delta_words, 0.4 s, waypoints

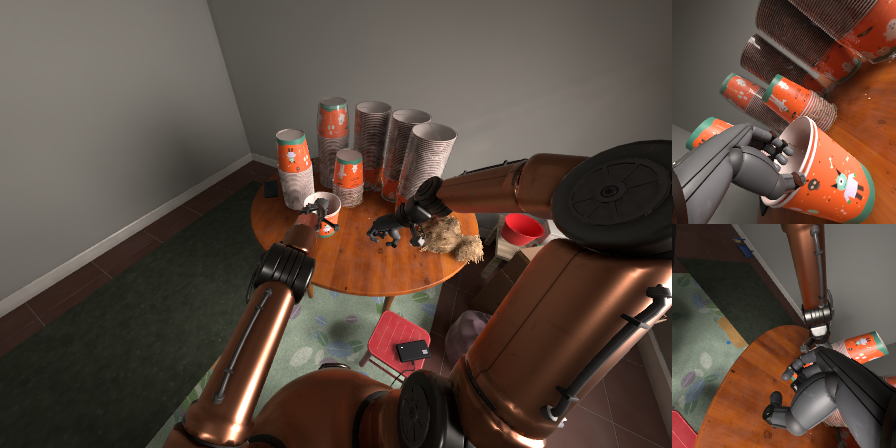R 134 503 413, 7 100 -4, -88 9 46, 11, tips 15 23 90, 14 56 92, 5 37 62, -9 34 56. L -49 623 673, -1 91 40, -20 40 -90, 23, tips 13 -21 105, 18 -58 105, 3 -55 105, -10 -53 102. Camera 1514, 0 71 70, 100 0 0

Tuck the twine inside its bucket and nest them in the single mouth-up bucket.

R right 0 open 1t500500500i500500499m500500500r500500500 L up 7 open 1t500499500i500500500m500498500r500496500
